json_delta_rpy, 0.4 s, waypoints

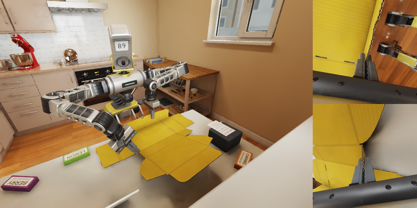R 542 -218 837, 22 47 -86, 12 -88 -45, 2. L 358 4 840, -1 0 -100, -100 6 1, 3. Base. Camera 978 -420 1309, -71 53 -45, 61 79 -3

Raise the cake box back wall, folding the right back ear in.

{"right": {"position": {"x": -2.5, "y": 19.6, "z": 10.0}, "rotation": {"roll": -20.3, "pitch": -14.3, "yaw": -7.5}, "grip": 0.00}, "left": {"position": {"x": 15.6, "y": 0.6, "z": -2.0}, "rotation": {"roll": 0.2, "pitch": -0.3, "yaw": 0.1}, "grip": 0.00}, "base": {"forward": 0.0, "left": -0.2, "turn_left": 0.0}}
